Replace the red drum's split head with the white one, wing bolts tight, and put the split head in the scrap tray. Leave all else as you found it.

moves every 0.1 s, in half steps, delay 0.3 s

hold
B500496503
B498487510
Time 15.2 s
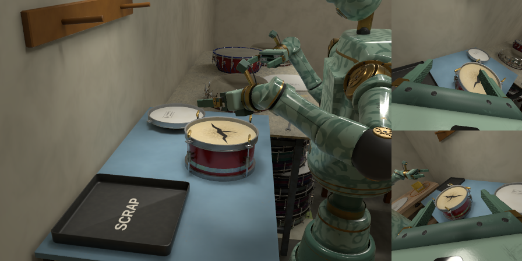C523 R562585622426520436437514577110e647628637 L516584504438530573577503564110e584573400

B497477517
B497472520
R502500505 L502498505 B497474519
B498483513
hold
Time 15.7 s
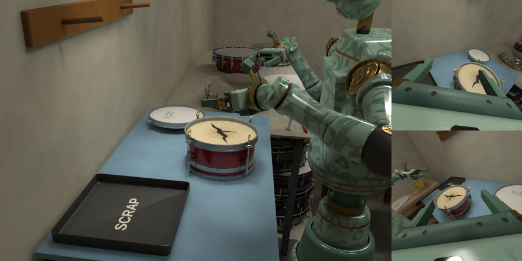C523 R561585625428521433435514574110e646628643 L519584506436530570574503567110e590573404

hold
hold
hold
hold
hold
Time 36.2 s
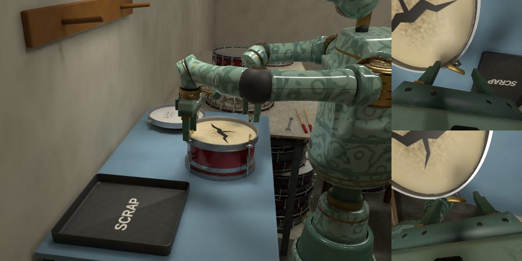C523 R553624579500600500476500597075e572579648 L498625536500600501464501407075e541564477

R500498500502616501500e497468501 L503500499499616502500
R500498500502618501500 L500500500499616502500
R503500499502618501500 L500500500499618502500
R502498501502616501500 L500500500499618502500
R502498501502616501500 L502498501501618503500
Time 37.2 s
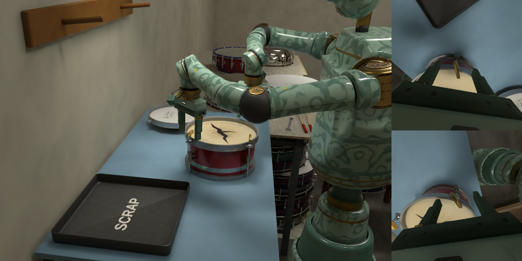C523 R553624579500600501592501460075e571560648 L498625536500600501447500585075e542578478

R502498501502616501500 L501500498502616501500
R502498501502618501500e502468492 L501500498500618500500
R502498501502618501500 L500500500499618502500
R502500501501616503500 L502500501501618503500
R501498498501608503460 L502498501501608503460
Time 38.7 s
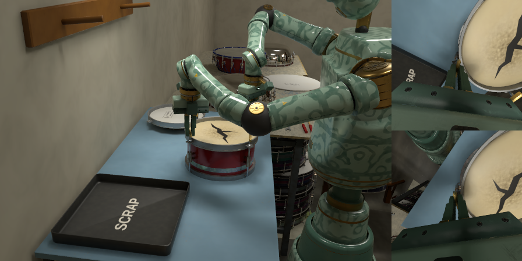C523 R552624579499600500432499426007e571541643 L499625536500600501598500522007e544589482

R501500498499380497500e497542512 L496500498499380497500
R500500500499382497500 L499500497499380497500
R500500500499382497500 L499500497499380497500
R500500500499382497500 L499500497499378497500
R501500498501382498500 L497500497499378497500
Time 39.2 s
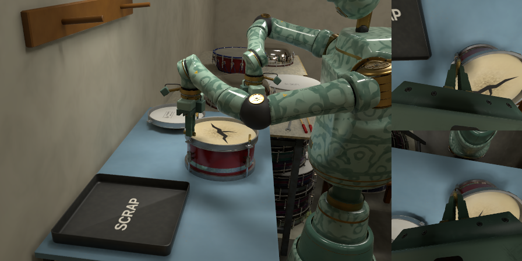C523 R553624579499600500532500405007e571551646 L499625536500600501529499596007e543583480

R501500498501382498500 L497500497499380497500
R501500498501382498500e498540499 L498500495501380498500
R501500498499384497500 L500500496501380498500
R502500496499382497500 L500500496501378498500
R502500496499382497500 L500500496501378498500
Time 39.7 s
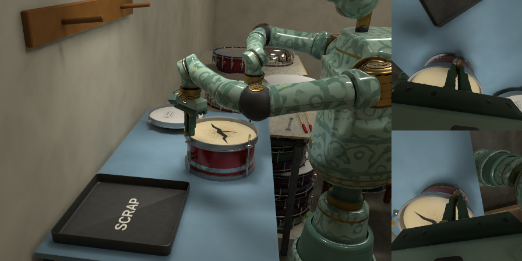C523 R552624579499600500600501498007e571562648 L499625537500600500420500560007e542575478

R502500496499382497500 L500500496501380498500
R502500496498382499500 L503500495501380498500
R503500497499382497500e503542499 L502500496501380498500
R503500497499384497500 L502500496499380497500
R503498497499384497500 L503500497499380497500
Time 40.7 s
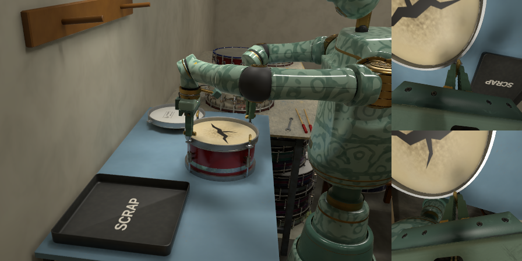C523 R552624578499600500451499587007e572580647 L498624536499600500492500400007e541563477

R498498499498382499500e505540485 L503500503502382496500
R496498498500392500540 L503500503501390498540
R496498498500432500540 L500502504503432499540
R498500499498476499539 L499502502503476499540
L501498498501496498513
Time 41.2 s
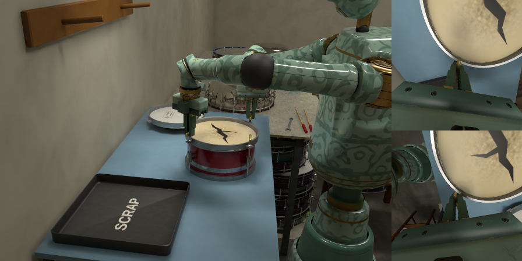C523 R553624578500600500400500495008e573590645 L498624536500600499586500448007e542556479

L503496499500500500500
hold
hold
L500500500
hold
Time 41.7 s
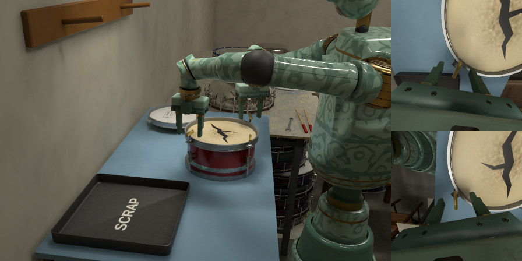C523 R552624578500600500403500475060e574593643 L498625536500600500594500467060e542555480

hold
R503500499502548501515 L500500500500550500515
R503500499502598501500e495470511 L500500500500600500500
R502498501500616500500 L501500498501616503500
R504498502500618500500 L503500499501616503500
R504500502502618501500e495466511 L502500501500618500500
R504500502502616501500 L500500500500618500500
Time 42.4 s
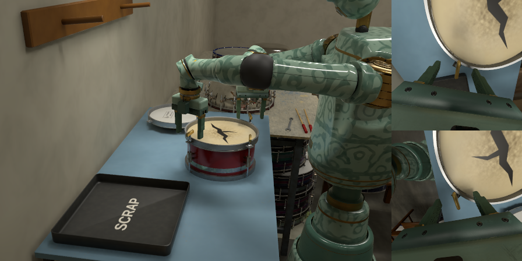C523 R552624578500600500402500522075e573587645 L498625536500600500568500427075e541559479

R502500501499616502500 L500500500501616503500
R503498499499618502500 L501498498501616503500
R503498499502618501500e496464505 L503498499499618502500e500518500
R502498501502616501500 L502500501500618500500
R502500501500616500500 L499500502500616500500
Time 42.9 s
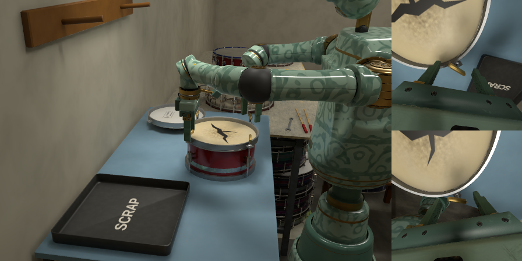C523 R553624578499600500477500597075e571577648 L498625536500600501465501406075e541566477

R502500501500618500500 L500500500499616502500
R502498501502618501500e498468499 L502498501501618503500
R503498499502616501500 L503500499501618503500
R501498498502616501500 L501500498499616502500
R500500500502618501500 L500500500499616502500
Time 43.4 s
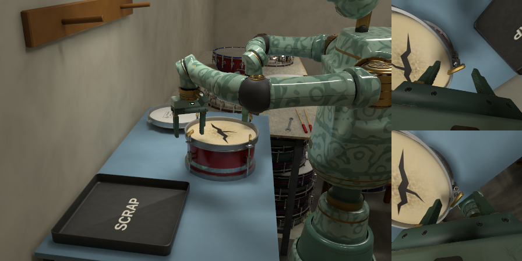C523 R553624578500600500570500572075e571569649 L498625536500600500402500479075e541571478

R502500501502618501500 L500500500500618500500
R502498501500616500500 L500500500502618501500
R502498501500616500500e502468496 L502498501501616503500
R502498501502618501500 L502498501501616503500
R503498499502618501500 L500498500501618503500
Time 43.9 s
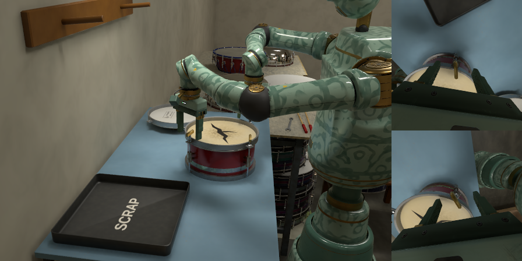C523 R553624578500600501591501459075e570557647 L498625536501600500447500585075e542579479

R501498498502618501500e500470491 L501500498499618502500e503514503
R500500500502618501500 L501500498499616502500
R502500501502616501500 L500500500499616502500
R502498501502616501500 L502498501502618501500e508528512
R503498499502610501460 L502498501502610501460
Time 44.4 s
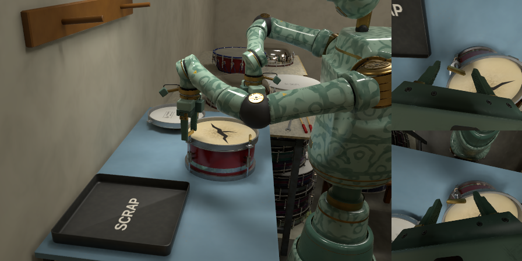C523 R553624578500600500515500401075e571550645 L498625536500600500543500590075e543583480

R502498501501568503460 L501500498499568502460
R500500500499524502460 L500500500499522502460
R500500500500502500463 L502500501500502500464
hold
hold
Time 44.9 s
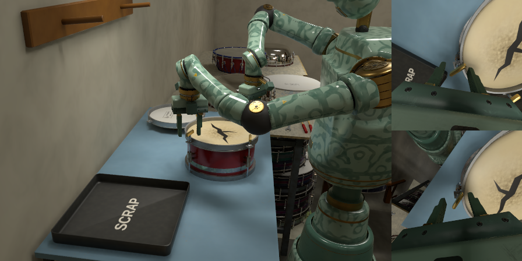C523 R553624578500600500428500431037e571541642 L498625536500600500599500517036e544588483

R504500502500492500500 L497498497500492500500
R504500502501450498500 L497498497500450500500
R504500502499406497500 L497498497498406499500
R503500499499384497500 L499498497498384499500
R503500499499380497500e496542514 L499498497498380499500
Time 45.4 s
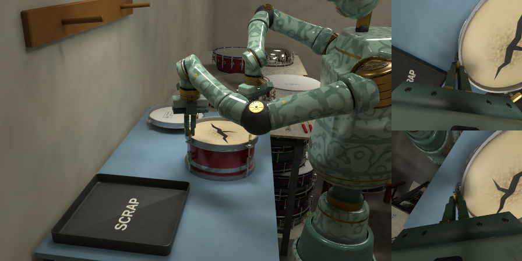C523 R553624578499600500432499427007e571542643 L499625537500600501598499522007e544587482

R501500498499382497500 L499498497499380497500
R501500498499382497500 L501498498499382497500
R499498497499382497500 L501498498499382497500
R500498496499382497500 L502500501499382497500
R500498496499382497500e497542505 L502500501502382496500
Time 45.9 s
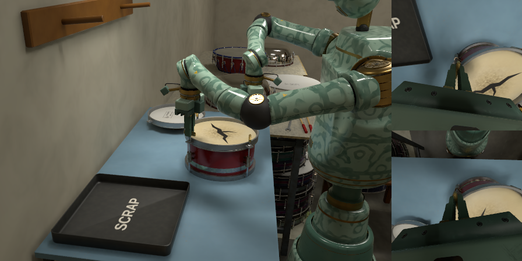C523 R553624579499600500531501405007e571552647 L498625536499600500527500596007e543581480

R499498497499382497500 L502500501502384496500
R498498499498382499500 L504500502501384498500
R498498499498382499500 L504500502501382498500
R499498497498382499500 L501500503501382498500
R499498497498382499500 L501500503501382498500
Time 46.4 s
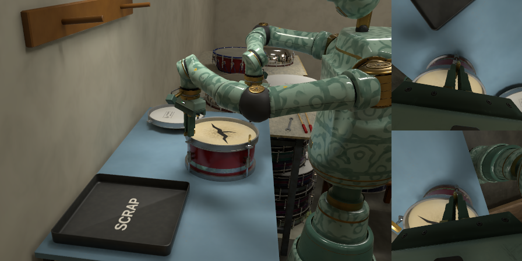C523 R553624578500600500597500475007e570560648 L498625536499600500434500575007e542576478

R499498497497382497500 L501500503501382498500
R501498498497382497500e503542499 L501500503501382498500
R501498498497382497500 L501500503503384499500
R500498500499382497500 L501500503501384498500
R500498500498382499500 L500500500501382498500
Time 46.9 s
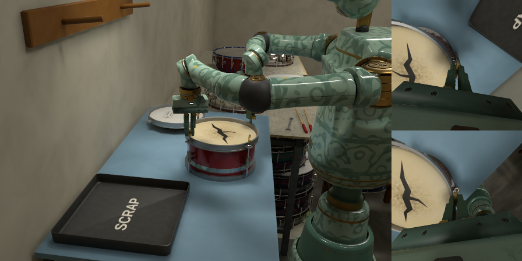C523 R553624578499600501565500576007e570569648 L498625536500600499404499474007e541570478

R500498500499382497500 L500500500501382498500
R500498500499382497500e504540491 L500500500501382498500
R500498500498382499500 L500500500498382499500
R501498498500384500500 L500500500499384497500
R501498498500384500500e504538486 L501500498501384498500
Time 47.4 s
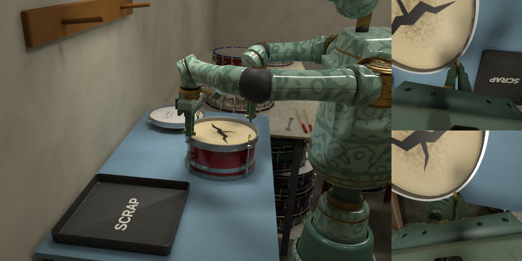C523 R552624578499600500461500592007e571579647 L498625536500600500481500402007e541564478

R498498499498382499500 L501500498501382498500
R499498497498390499540 L501500498499390497540
R499498497500432500540 L501500498501432498540
R499498497500476500538 L501500498500476500540
L501498498500496500520
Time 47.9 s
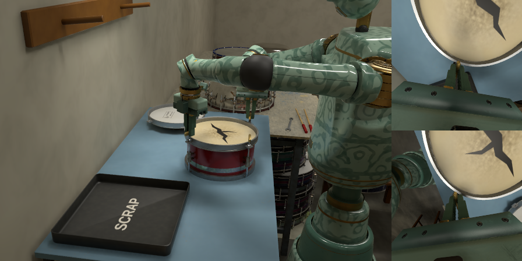C523 R553624578500600500400500506007e573590644 L498625537500600500579500439007e541557479

R502500501
hold
hold
hold
R502500501500550500516e497488505 L500498500500550500515
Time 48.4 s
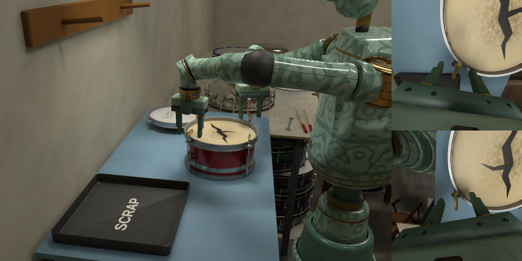C523 R552624578499600500403500476059e573593643 L498625536500600500594500466060e542555480

R501500503500598500500 L500500500501600503500
R501500503500616500500 L500500500501616503500
R502500501502618501500e496464514 L502500501499616502500
R503500503502618501500 L502500501500618500500
R503500503500616500500 L502500501500618500500
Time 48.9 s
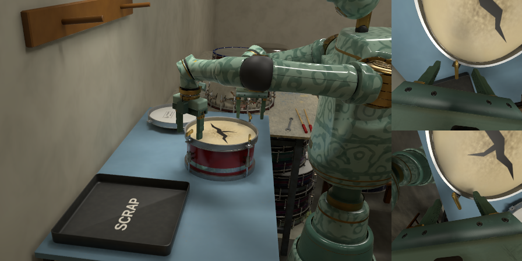C523 R552624578500600500403500523075e573590645 L498625536500600501568501427075e541558479

R502498501500616500500e498466510 L500500500501616503500e500520496
R503498499502618501500 L501500498501616503500
R502500501502618501500 L501500498500618500500
R502500501501616503500 L502498501500618500500
R502498501502616501500e497466505 L502500501499618502500
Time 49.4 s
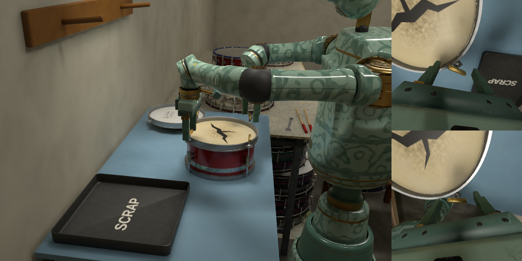C523 R552624579500600500488500599075e571577648 L498625536500600501454500411075e541566477

R502498501500618500500 L500500500501618503500
R501498498502618501500 L500498500501616503500
R501498498502618501500 L501498498499616502500
R503498499502616501500e500470500 L501500498499618502500
R502500501502616501500 L500500500499618502500
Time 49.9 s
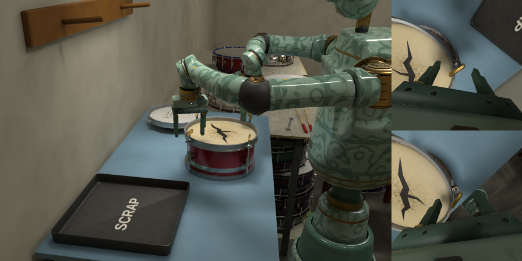C523 R552624579500600500577500563075e571569649 L498625536500600501400500491075e541571478

R502500501502616501500 L502500501499616502500
R502500501502618501500 L502500501502616501500
R502498501502618501500 L500498500502618501500
R502498501501618503500 L501500498499618502500
R502498501501616503500e501474494 L502500501499616502500
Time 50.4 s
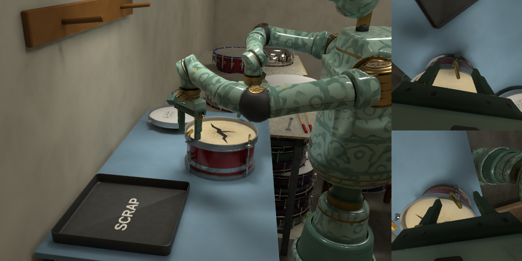C523 R552624579500600501586501449075e570558647 L498625536500600501457500590075e542579479

R503498499500616500500 L502498501501616503500
R500500500500618500500 L500498500502618501500
R500498500502618501500 L501498498500618500500
R503498499502618501500 L503500499499616502500
R502498501502608501460 L500500500501608503460
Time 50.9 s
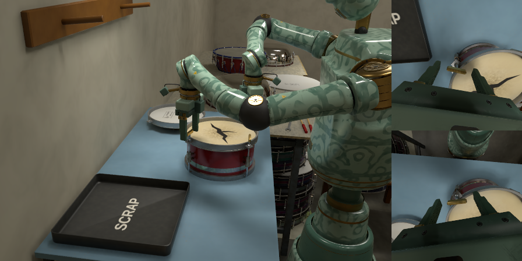C523 R552624579500600500504500400075e571551646 L498625536500600500553500585075e543584480

R500500500502568501460 L500500500502568501460
R500500500500524500460 L502500501500524500460
R502498501500502500465 L502498501500504500460
L502498501500500500467
hold
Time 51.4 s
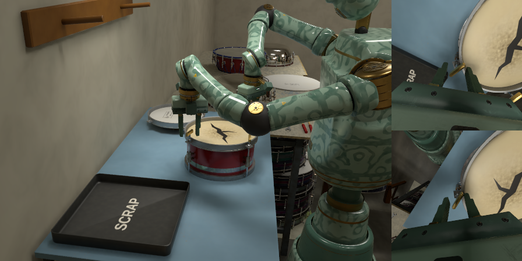C523 R552624579500600500426500432028e571541642 L498625536500600501599500515033e544589483

R503498499500492500500 L498498499499490502500
R503498499500450500500 L498498499500448500500
R503498499499404497500 L498498499500406500500
R502498501499384497500 L500498500498386499500
R500498500499382497500 L501498498499380497500
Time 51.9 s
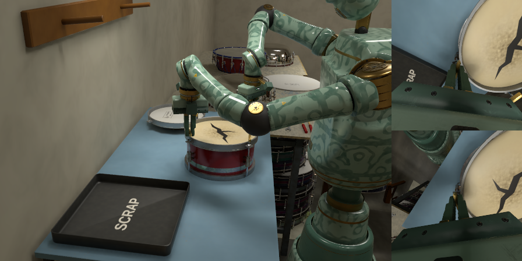C523 R552624579499600500431499427007e571541642 L498625536500600501598500522007e544589483

R501498498499382497500e497540512 L500498500499380497500
R501498498499382497500 L500498500499380497500
R499498497499384497500 L501498498499382497500
R498498499499384497500 L501498498499382497500
R499498497499382497500 L501498498501382498500
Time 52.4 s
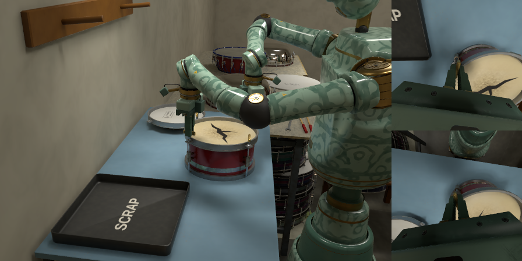C523 R553624579499600500532500405007e571550646 L498625537500600500528500596007e543583480

R499498497498382499500 L501498498501382498500
R502498496498382499500e500540504 L503498499501382498500
R502498496498382499500 L503498499501382498500
R502498496498382499500 L503498499502384496500
R502498496499382497500 L503498499502384496500
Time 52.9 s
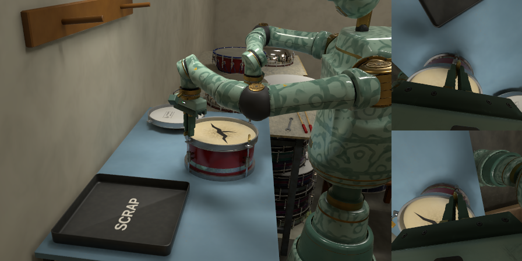C523 R552624579499600501600501497007e570562648 L498625537499600500419499558007e542575478

R502498496497382497500 L503498499501382498500
R502498496497382497500e504542502 L503498499501382498500
R502498496497382497500 L503498499501382498500
R502498496499382497500 L503498499501382498500
R503498497498384499500 L503500499501382498500
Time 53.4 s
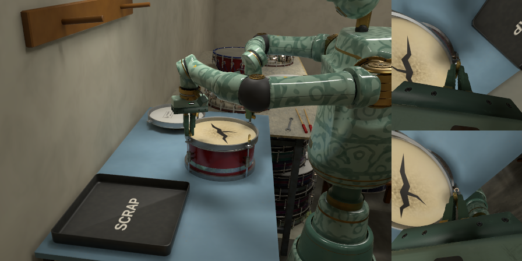C523 R552624578499600501547500588007e571572648 L498625537500600500411500454007e541569478

R503496499499382497500e504540495 L504500500499384497500
R503496499499382497500 L504500500499384497500
R501496498498382499500 L504500500501382498500
R501496498498382499500 L504500500501382498500
R499496497500382500500e504538486 L504500500501382498500
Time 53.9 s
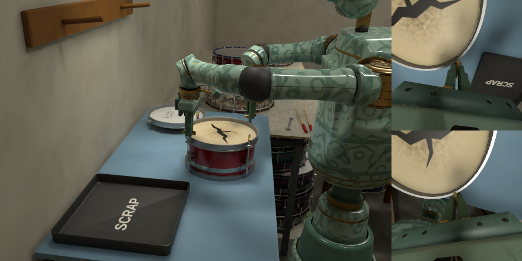C523 R552624578499600500442499581007e572582647 L498625536499600500502500400007e541562478

R499496497500382500500 L504500502502382496500
R499496497498390499540 L504500502502392496540
R500498496498432499540 L504500502501432498540
R497498497500476500540 L502500501501476498540
R500500500500498500520 L500498500500498500517
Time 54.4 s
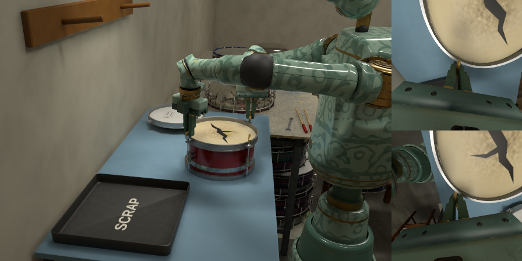C523 R552624578500600500400500495007e573590644 L498625536500600500585500448007e541556479

hold
hold
hold
hold
R503500499502548501515e497488505 L500498500502548501515
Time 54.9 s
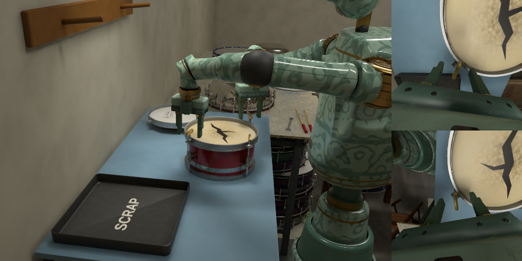C523 R552624578500600500403500476060e573593643 L498625536500600500594500465060e542555480

R502500501502598501500 L502498501502598501500
R502498501500616500500 L503500499500616500500
R504498502499618502500e496464514 L500500500499618502500
R504500502502618501500 L500500500501618503500
R504500502500618500500 L502500501502618501500
R502498501499618502500e498466508 L501500498500616500500
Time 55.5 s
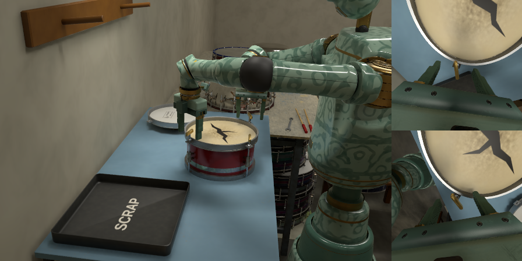C523 R552624578500600500406500533075e572587645 L498625536500600500559500419075e541559479

R502498501502616501500 L500500500499616502500
R502500501502616501500 L500500500501618503500
R503500499500618500500 L502500501501618503500
R503498499500618500500e498468504 L500498500499616502500
R500498500502616501500 L502498501499616502500
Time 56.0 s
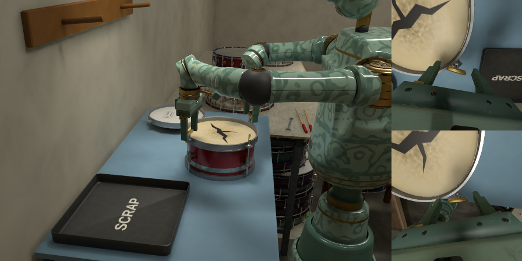C523 R553624578500600500488499599075e571577648 L498625536500600500454500411075e541566478

R500498500502616501500 L502500501500618500500
R502498501502616501500 L501500498499618502500
R502498501502618501500e500468500 L501500498501616503500
R502498501502618501500 L502498501502616501500
R502500501502616501500 L500498500499616502500
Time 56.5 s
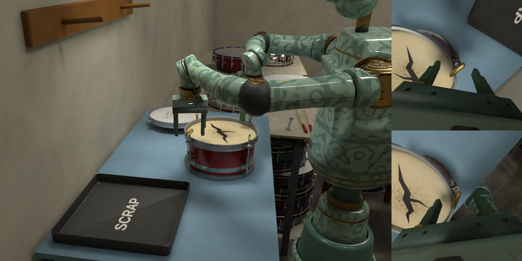C523 R553624578500600500584500555075e571567648 L498625537500600500400500502075e541573478

R500500500502616501500 L500500500499618502500
R501498498502618501500 L502500501501618503500
R503498499501618503500e501468494 L500500500501618503500
R502498501501618503500 L501498498499616502500
R502500501500618500500 L500498500499616502500
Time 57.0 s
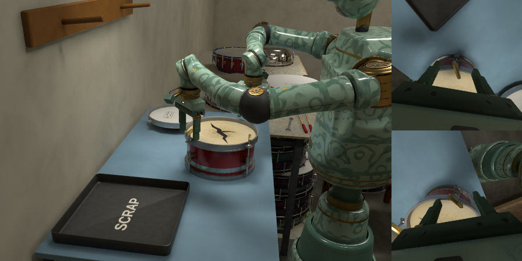C523 R553624578500600501586501450075e570557647 L498625536500600500458500591075e542579480

R502500501500616500500 L502500501500618500500
R502498501502616501500 L502500501500618500500
R503498499502618501500 L501500498501616503500
R503498499502610501460e502468486 L501498498501608503460
R500498500502568501460 L501500498500568500460
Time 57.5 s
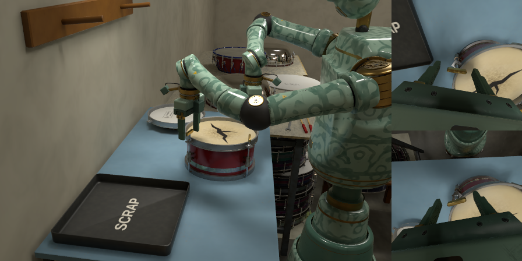C523 R553624579500600500482500402075e571545644 L498625537501600500571500571075e544586482

R500500500500524500460 L502500501500524500460
R500500500500502500460 L501498503500504500460
R502500501500498500465 L502498501500500500467
hold
R502500501500492500500 L500498500500490500500
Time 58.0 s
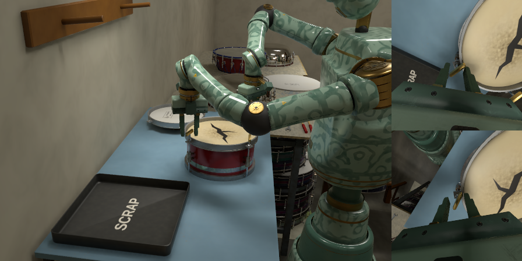C523 R552624578500600500426500433021e571541642 L498625537500600501599500514020e544589483

R502500501500460500500 L500498500500452500500
R502500501501426498500 L500498500500410500500
R502500501499410497500 L500498500498390499500
R501500498499408497500 L500498500499386497500
R501500498499408497500 L500498500501386498500
